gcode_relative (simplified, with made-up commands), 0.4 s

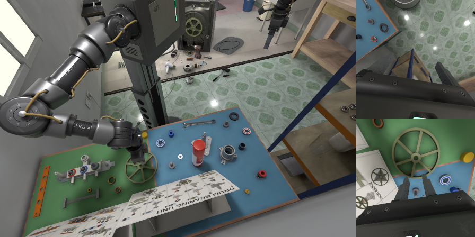R 251 -494 125, 1 0 -100, -69 72 0, 33. L 563 288 384, 0 0 -100, 0 100 0, 110. Base. Camera 589 -645 852, -34 48 -81, 86 50 -6

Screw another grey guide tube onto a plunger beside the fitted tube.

T1 G91 G1 X68.3 Y40.5 Z-19.3 A-0.1 B0.1 C24.7 S33.3
